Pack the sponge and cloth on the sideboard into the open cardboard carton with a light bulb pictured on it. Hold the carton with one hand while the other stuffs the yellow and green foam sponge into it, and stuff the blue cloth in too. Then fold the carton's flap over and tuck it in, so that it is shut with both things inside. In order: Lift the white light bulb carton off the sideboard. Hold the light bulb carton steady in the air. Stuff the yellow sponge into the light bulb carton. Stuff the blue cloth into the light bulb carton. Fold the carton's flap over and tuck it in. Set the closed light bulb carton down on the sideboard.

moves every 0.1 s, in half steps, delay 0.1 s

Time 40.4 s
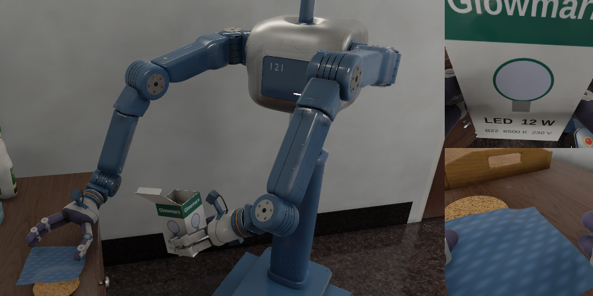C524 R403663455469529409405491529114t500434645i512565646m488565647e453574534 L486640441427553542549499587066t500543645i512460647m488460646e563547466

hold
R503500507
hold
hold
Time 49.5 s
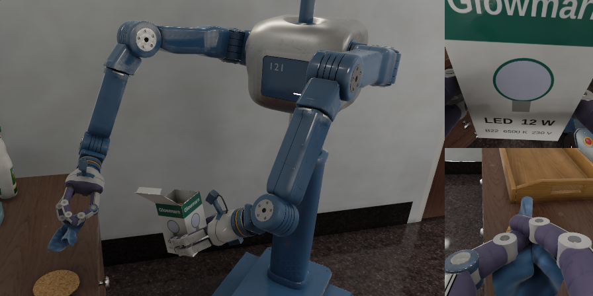C524 R418642453504544410402485489000t500502643i512500646m488516644e447545539 L486639441427553542550499587066t500543645i512460647m488460646e563548466

R568420509523452498500
R570418510525450502500
R575412511528448505500
R576414513533450505500
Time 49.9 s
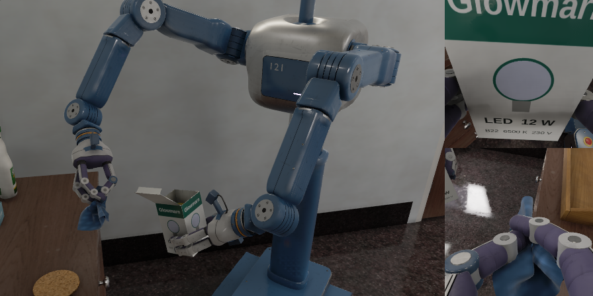C524 R434625454535558427413491452000t500502643i512500646m488516644e450529543 L486639441427553542550499587066t500543645i512460647m488460646e563548466

R575416511536454506500
R576420508536456508500
R576424499535460509500
R576434488531466510500
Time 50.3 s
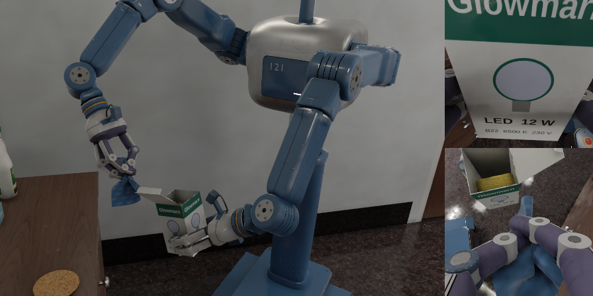C524 R453606456553577464438505422000t500502643i512500646m488516644e461515538 L486639441427553542549499587066t500543645i512460647m488460646e563548466

R575452476526472510500
R570472471519480509500
R555494476511488504500
R537510484504496500500
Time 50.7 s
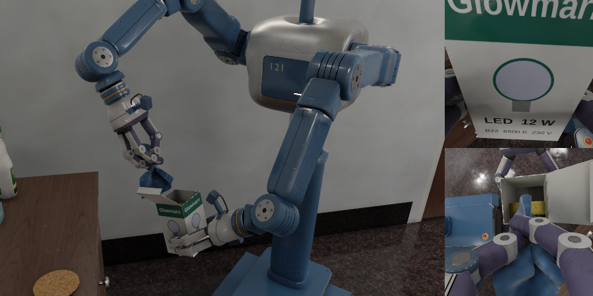C524 R466598451551585487452515414000t500502643i512500646m488516644e476513527 L486639441427553542549499587066t500543645i512460647m488460646e563547466

R520510496
R508504503499500498500
hold
R504500509
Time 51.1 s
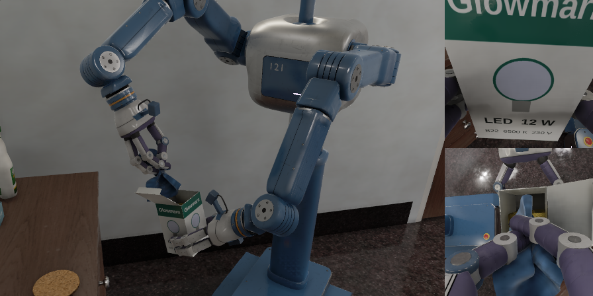C524 R471599447551585489454517413000t500502643i512500646m488516644e480516524 L486639441427553542549499587066t500543645i512460647m488460646e563547466

hold
hold
R510510507
R514522507497500499500
R518530505496500500500
